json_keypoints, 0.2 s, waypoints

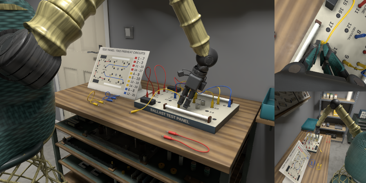R 674 -331 74, -9 35 -93, 96 28 1, 11. Base. Camera -119 -817 441, 67 67 -33, 70 -71 -2
{"arm": {"points": [685.4, -372.9, 185.7, 659.1, -335.3, 73.7, 689.0, -326.6, 74.0]}, "base": [0.0, 0.0, 0.000]}

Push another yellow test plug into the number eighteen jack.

{"arm": {"points": [685.1, -371.1, 182.7, 663.9, -332.9, 70.5, 683.1, -327.3, 70.6]}, "base": [-0.1, 0.0, 0.000]}
